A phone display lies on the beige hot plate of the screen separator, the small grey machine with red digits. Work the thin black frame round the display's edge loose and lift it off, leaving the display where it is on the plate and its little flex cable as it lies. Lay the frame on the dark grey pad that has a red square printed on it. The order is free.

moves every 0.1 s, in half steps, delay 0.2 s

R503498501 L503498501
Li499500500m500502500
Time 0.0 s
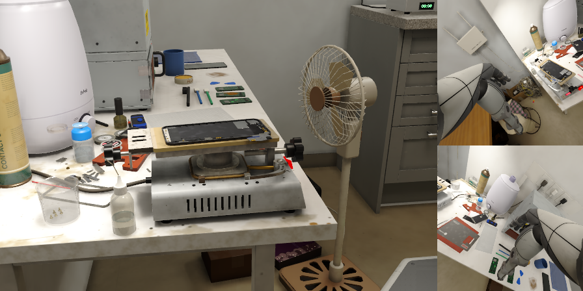C522 R519507497500600500400500491104t509490633i525612635m507613635r489613631e568487581 L537504352500600500600500510104t509510633i525388635m506387635r489387631e624501312

Li497500500m499521498r499511501
Li494500500m498547484r499545493
Li493500500m500558458r500563468
Lm501541454r501553444
Lm502517468r502524450
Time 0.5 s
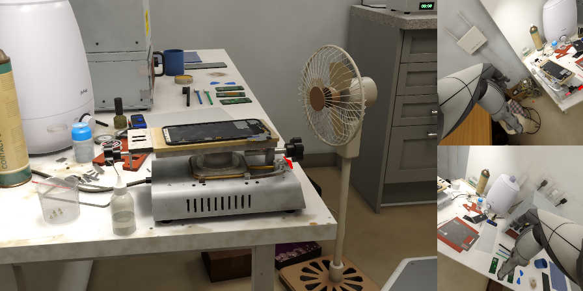C522 R519507497501600500400501491104t509490633i525612635m507613635r489613631e568487581 L537504352500600500600500509094t509510633i522388635m505412632r488405632e624501312

hold
Lm500501493
Lm500500495
Ri499500500m500498500 Lr500499499
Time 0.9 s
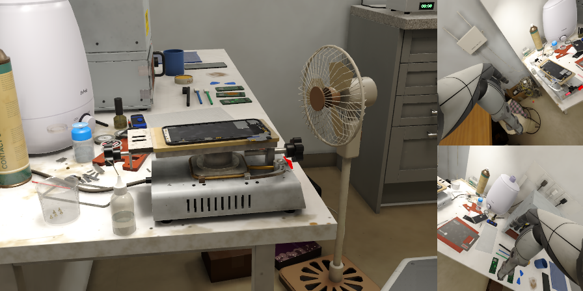C522 R519507497501600500400500491104t509490633i525612635m507613635r489613631e568487581 L537504352500600500600500510073t509510633i517389635m507453585r489457574e624501312

Ri497500500m499479498r500489501
Ri494500500m498453484r499455493
Ri493500499m500442458r499437468
Rm501459454r500447443
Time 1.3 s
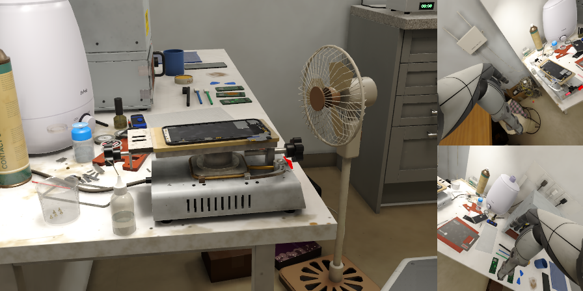C522 R519507497501600500400500491103t509490633i524612635m506606635r489610632e568487581 L537504352500600500600500509073t509510633i517389635m507453581r489456571e624501312

Rm502483468r500477450
Rr501495477
Rm500499493r502500493
Rm500500495r501500497
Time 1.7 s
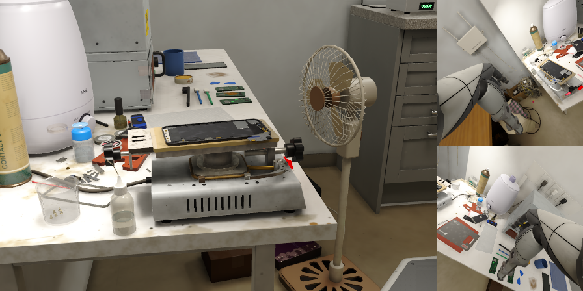C522 R519507497501600500400500491074t509490633i517612634m506547588r488543579e568487581 L537504352500600500600500509073t509510633i517389635m507453581r489456571e624501312

hold
hold
R501504487t500503501i499495502 L494504507501508502500t500497501i499501501
R500512467499498503500t501506501i499490502 L484512514501516502500t501494501i499505501
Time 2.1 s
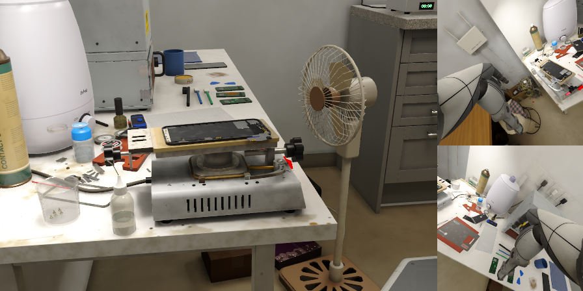C522 R519507497501600500400500491074t509490633i517612634m507547581r489543572e568487581 L537504352500600500600500509073t509510633i517389635m507453581r489456571e624501312

R498520446500494504500t502509500i500487501 L472522521501524502500t502491501i500508501
R498524433500494504500t501510500i500489500 L464528527503532503500t502490500i500509500
R499526426497494503500t501510500i500491498 L462532528504536505500t501491500i500510500
R499526426497494503500t502510498i500491495 L464530527502536505500t502491498i500510497
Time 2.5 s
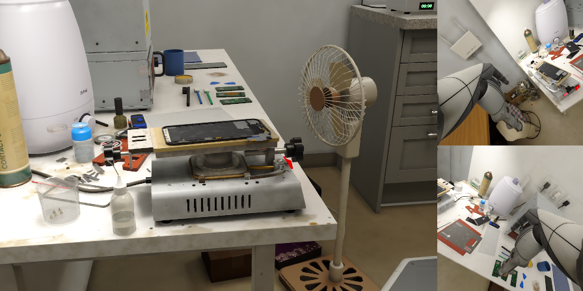C522 R518510490499600500401499489062t510496634i516602636m507547581r489543571e564489576 L533506354499600501600501499064t510504634i516395636m507453581r489456571e621504313

R499526426498494505500t502510495i500490492 L465530529502536504500t502491495i500510494
R500528428500492504500t502510491i500491490 L463530530503536503500t502490492i500510491
R499528426498492505500t502510490i500491493 L461530531504536505500t502490490i500509491
R498528426498494505500t502510493i501491496 L463530530502536505500t502490493i500509494
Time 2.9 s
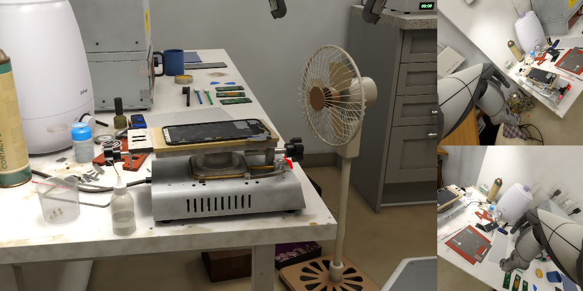C522 R517515474496600499401496485042t512510632i516588631m507547581r489543571e556493564 L525514360498600503596503472044t512491632i516409633m507453581r489456571e615512315

R500528428498494505500t502509497i502490499 L463530530502536505500t502490496i501510497
R500528428498494505500t501507499i501490500e479516444 L462530528504536505500i501510500
R498528428498494505500i501490500 L462530528504534505500t501495500i501510500
R498528428497494503500t500503500i500495500 L465532529502536504500i501505500
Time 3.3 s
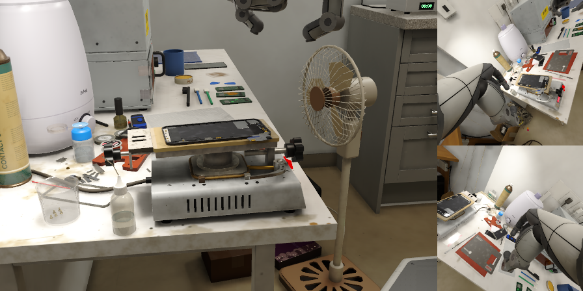C522 R517522457493600498402493480023t515522622i517576623m507547581r489543571e550497550 L516521366496600506584506447025t515478623i517421624m507453581r489456571e607518320

R498530428497494503500t501504500i501496500 L465532529502536504500t501497500i501506500
R499530430498492505500t501504500i500498500 L462530528502536505500t501495500
R499530430498492505500t501505500 L464532527502536505500t501495500
R498530428498494505500t501505500 L465532529502534504500t501495500
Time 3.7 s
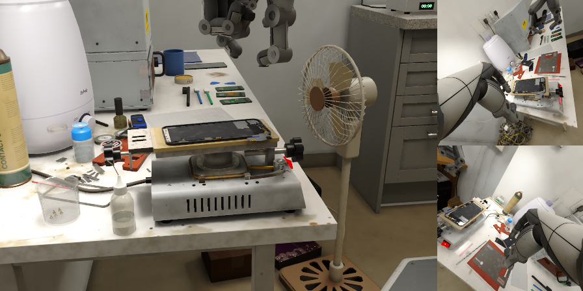C522 R516529441491600497404491475014t516527622i518568624m507547580r489543571e546501537 L507528372496599510567510426015t516473622i518430624m507453580r489456571e598522326

R498532428498494505500t501504500e495520436 L465534529503534503500t500498500
R499534430498494505500t500502500i500497499e499514444 L464534527503536503500t500496499i500504498m500500499r500500499
R500534432498494505500t500505498i501493497m500500497r500501497 L464534527502536505500t500498500i500500499m500499500r500501500
R498534433498494505500t500501500i500499500m500501500r500501500 L466534526502534505500
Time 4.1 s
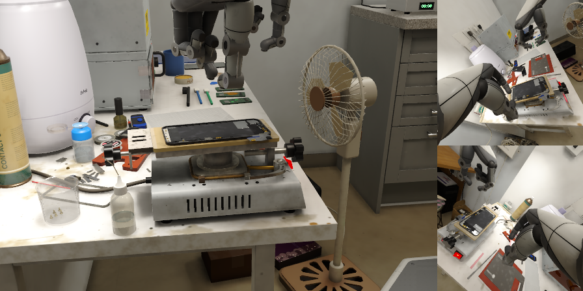C522 R515536425488599496405487471007t517533622i518567624m507547580r489543571e545505523 L499536378497599513545513412008t517468622i519433624m507453580r489456571e588524335

R498532437497494503500i500502501m500500501r500500501 L469532525502532504500i500499501m500500501r500500501
R500530445497494503500 L474530520500530504500t500499500
R502524460497496503500 L481522517500522504500
R501518473497498503500 L489516514499516503500
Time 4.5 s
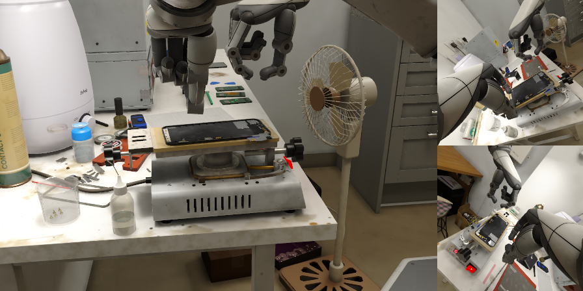C522 R514543410486599495407485466004t517535622i519565623m507547580r489544571e545508511 L491544383498599517520517404007t517466622i519433623m507453580r489457571e577524347

R502508486
L500500504
L503498501500500500500
R502498504
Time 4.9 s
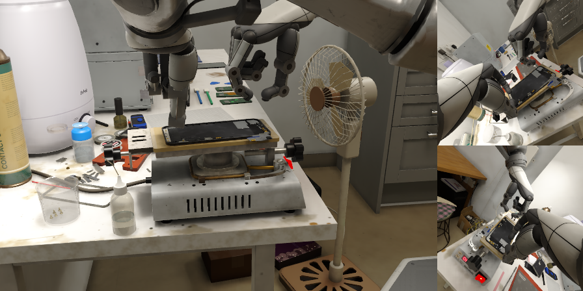C522 R514548403484599494408483465005t517535622i519566624m507547580r489543572e546512505 L488548386499599517507517402006t517465622i519434624m507453580r489456572e571521354

hold
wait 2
L503496503
R504496505 L506494504
hold
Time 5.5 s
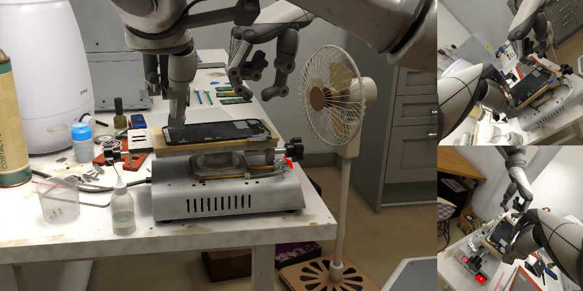C522 R514548403484598494408483465005t517535622i519566624m507547580r489543572e546512505 L488548385499598517507517402006t517465622i519434624m507453580r489456572e571521354

hold
R501498502
hold
R503502503500498500500 L503502503
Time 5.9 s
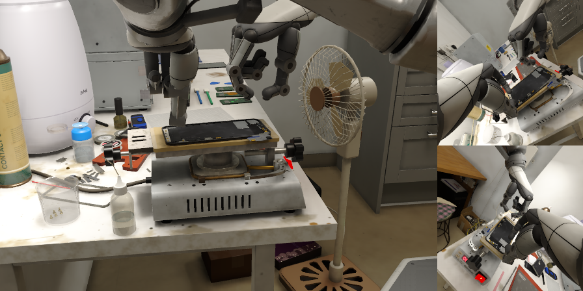C522 R514548403484598494408483465005t517535622i519566624m507547580r489543572e546512505 L488548386499598517507517402006t517465622i519434624m507453580r489456572e571521354

R508514503 L510514502500498500500
R510526502500498500500 L512526501
R507530501e502512499 L509528500
R503526501e503514501 L505524502
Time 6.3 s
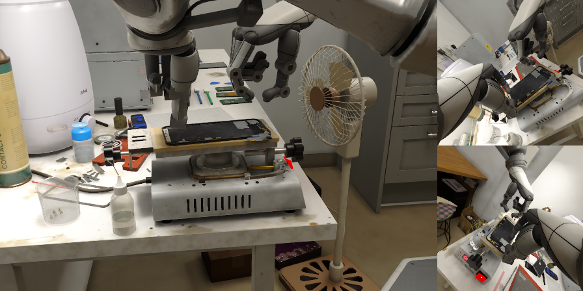C522 R515549404484598493408483464005t517535622i519566624m507547580r489543572e546513506 L489549386499598517508517402005t517465622i519434624m507453580r489456572e572523353

R501518502e503516501 L503518503
R501514502e502512499 L502514504
R501508502 L503508503
L503504503
